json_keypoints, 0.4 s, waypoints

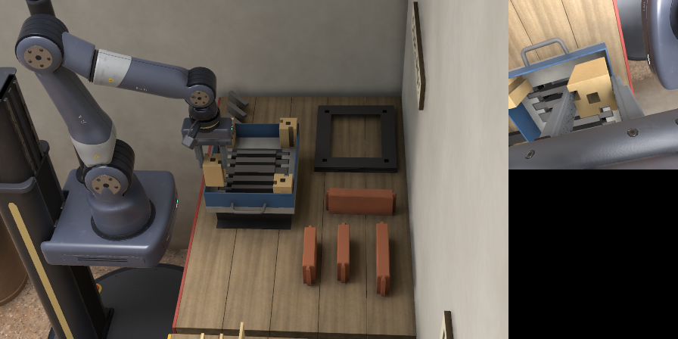R 305 31 219, 1 0 -100, -100 -1 -1, 44. Base. Camera 642 -1259 1465, -13 71 -69, 99 11 -8
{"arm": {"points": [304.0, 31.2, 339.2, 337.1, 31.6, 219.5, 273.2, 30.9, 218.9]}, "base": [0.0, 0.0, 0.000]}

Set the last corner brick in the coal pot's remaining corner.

{"arm": {"points": [303.5, 29.8, 302.3, 330.7, 29.4, 182.3, 276.7, 28.8, 182.2]}, "base": [0.0, 0.1, 0.000]}
